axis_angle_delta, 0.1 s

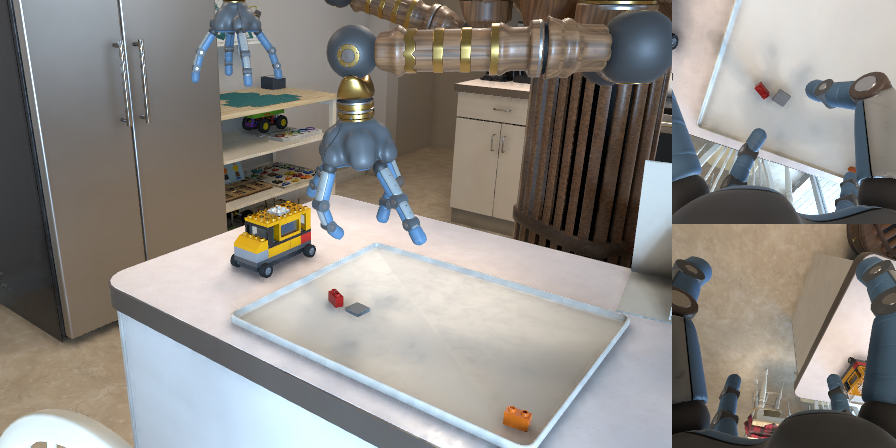R 752 -350 1233, 0 0 -100, 0 100 0, 195, tips 0 -110 179, 109 0 179, 0 109 179, -109 0 179. L 716 381 1070, -8 -2 -100, -96 -25 8, 76, tips 0 48 179, 146 0 158, 0 -48 179, -145 0 158. Base. Camera 1128 1309 1439, -35 -87 -35, -93 37 1

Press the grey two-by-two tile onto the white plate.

right position: 0.0 0.0 0.0; ring: 0.0 0.0 0.0
left position: -0.7 2.1 -1.3; rotation: -0.02 0.08 1.00 6.5; gripper: 7.6; thumb: 0.0 0.0 0.1; index: 0.0 0.0 0.0; middle: 0.0 0.0 0.0; ring: -0.1 0.0 0.0
base: 0.0 0.0 0.0
